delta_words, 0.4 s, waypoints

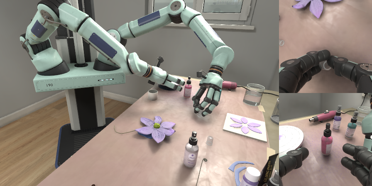R 183 328 860, 78 45 43, 48 1 -88, 67, tips 0 -46 176, 15 44 178, -15 44 178. L 275 398 708, -42 78 -46, -34 34 88, 1, tips 0 14 175, 15 1 174, -15 -19 179. Camera 1180, 0 41 91, 100 -1 0

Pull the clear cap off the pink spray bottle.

R left 57 up 23 away 4 tipnear 1 cw 7 tipleft 4 open 13t500494500i500507500m500507500 L up 1 tipaway 0 open 3t500502500i500497500m500498499
